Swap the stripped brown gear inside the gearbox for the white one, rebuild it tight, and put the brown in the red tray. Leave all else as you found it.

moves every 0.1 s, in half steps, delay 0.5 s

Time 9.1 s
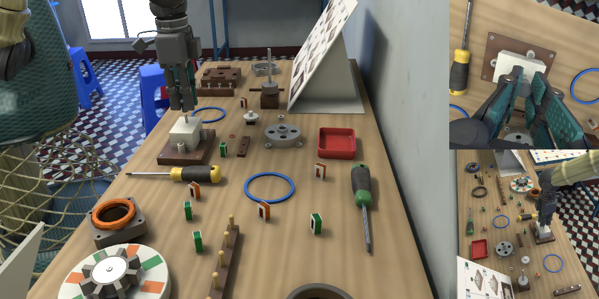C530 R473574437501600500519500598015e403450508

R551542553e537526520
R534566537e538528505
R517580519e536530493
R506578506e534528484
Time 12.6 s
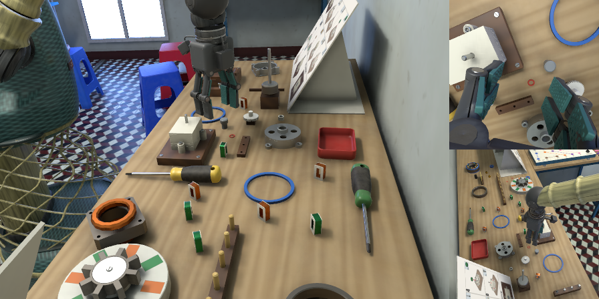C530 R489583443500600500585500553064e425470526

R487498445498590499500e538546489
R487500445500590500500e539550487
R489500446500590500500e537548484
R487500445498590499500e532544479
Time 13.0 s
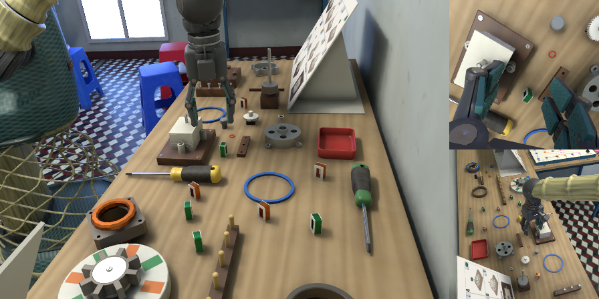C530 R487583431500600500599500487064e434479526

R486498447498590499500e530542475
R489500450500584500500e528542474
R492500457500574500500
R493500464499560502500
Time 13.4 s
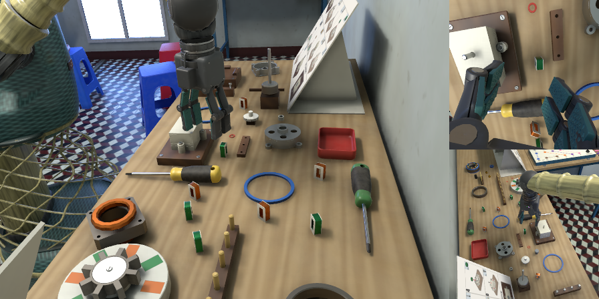C530 R484584419500600501569500427064e441489523

R492500473497546501500
R494506483498530499500
R496512491500516500500
R499512497500506500500
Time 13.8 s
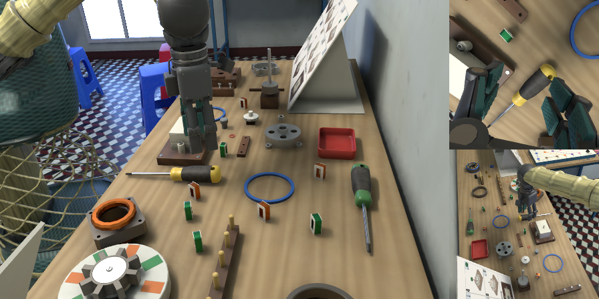C530 R482583407500600501511501401064e447498517

hold
hold
hold
hold
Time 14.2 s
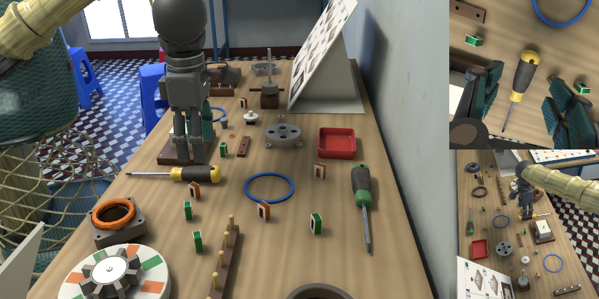C530 R480585402500600500481500402064e449501514

R499508502500500500482e505510503
R499516502
R498532503500498500500
R498544503
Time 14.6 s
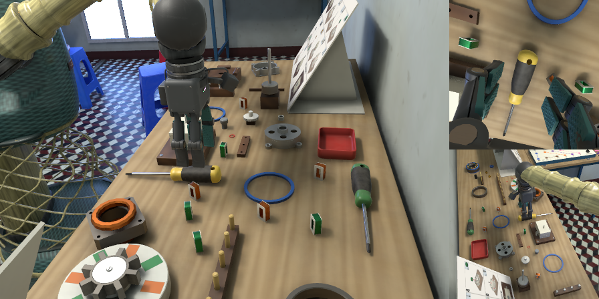C530 R480586402500600500479500402064e450501514

R498548503
R499542502e510522499
R499528502
R499516502
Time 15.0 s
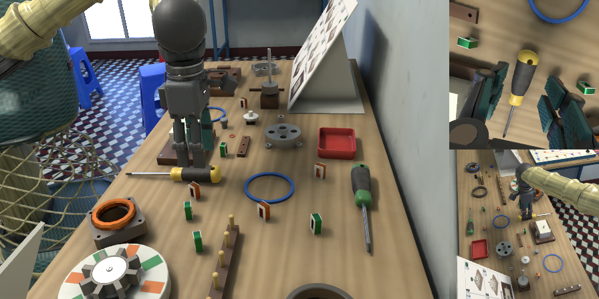C530 R480588402500600500480500402046e451503514

R499506502
hold
hold
R500498500500500500480
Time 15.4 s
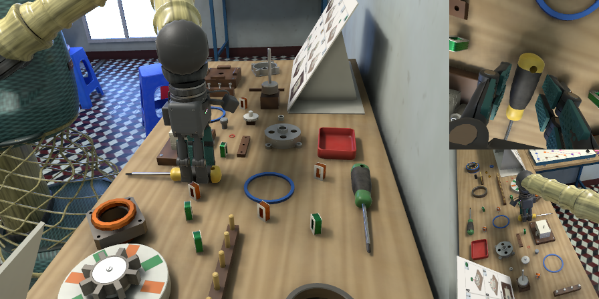C530 R480598402500600500480500402046e452507514

hold
hold
hold
hold
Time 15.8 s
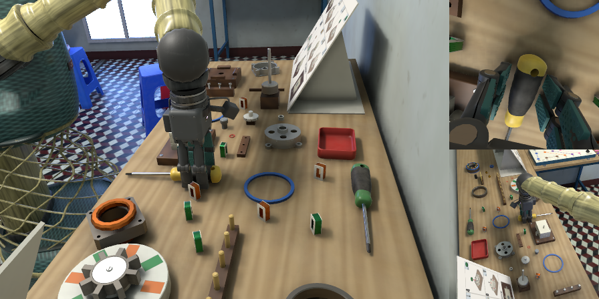C530 R480600402500600500480500402046e453508514

R499500502500500500493
R499500502500500500504
hold
hold
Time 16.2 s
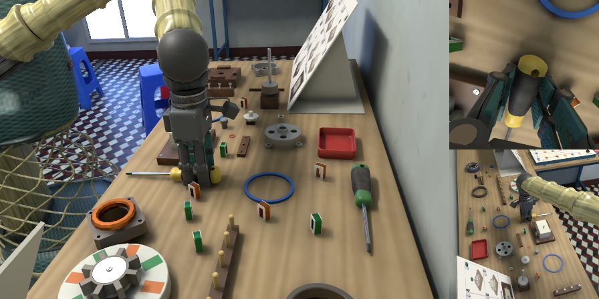C530 R480599402500600500480500402032e453508513

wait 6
R499486502
R499468502
R499438502e488476509
R499412502500498500500e483466511
R496394503498492499500e475452511
R493390505499486497500e468442512
R483400511499470493500e459432512
R474420518500452488500e449422510
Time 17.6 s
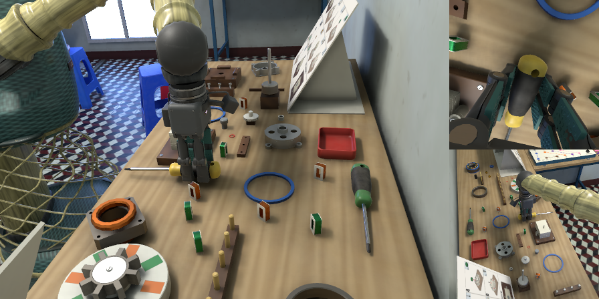C530 R480593402500600500480500402032e451505514

R466446525503434483500e437412502
R457470529506422481500e430406486
R453488531509414480500e424406465
R453496531513412480500e422412447
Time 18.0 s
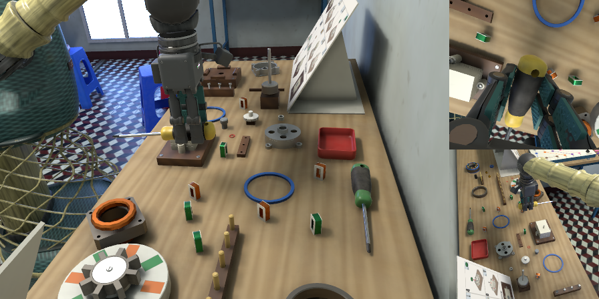C530 R478571403503600500493500400032e444492517

R452498533517410482500e423424432
R452500533518410485500e428436424
R452498533520410488500e436450421
R452498533523410492500e445464422
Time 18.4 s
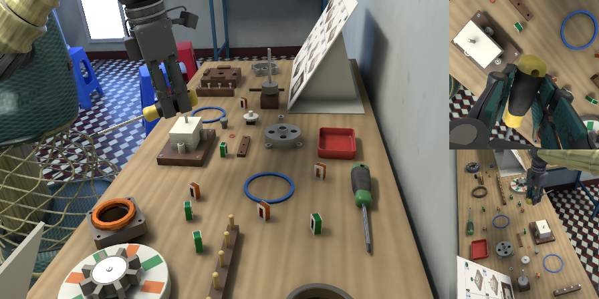C530 R470563409516598508547500412032e429473515

R450498532524410497500e457476426
R449498531525410500500e467486436
R449498531525410505500e480494450
R449498531523410508500e487498465
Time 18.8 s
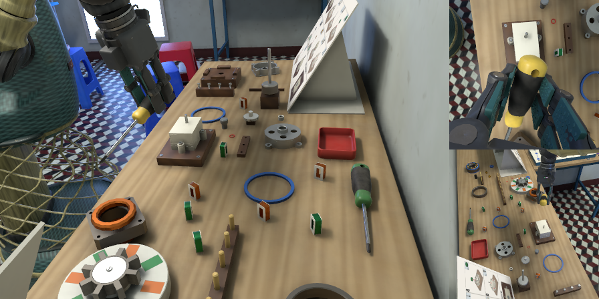C530 R459563416514594531592500460032e414458500

R449498531521410512500e495500484
R449498531519410515500
R452498528515414518500
R454498525513420518500
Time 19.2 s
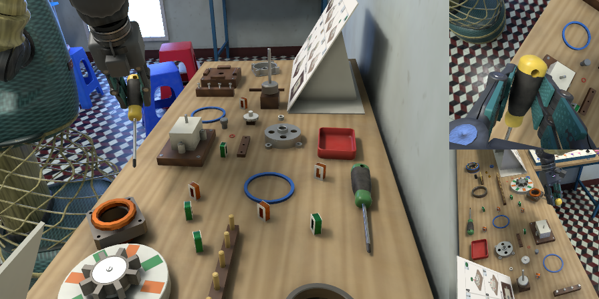C530 R448563423487587548597500526032e406454486

R461498522509430517500
R470502518506444515500
R481518510501464510500
R491534504501480507500
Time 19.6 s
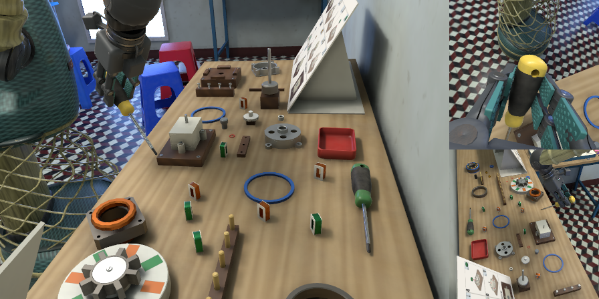C530 R437563429450577539561500580032e404453485

R500538500500490504500
R509532500
R514516499
R517504498
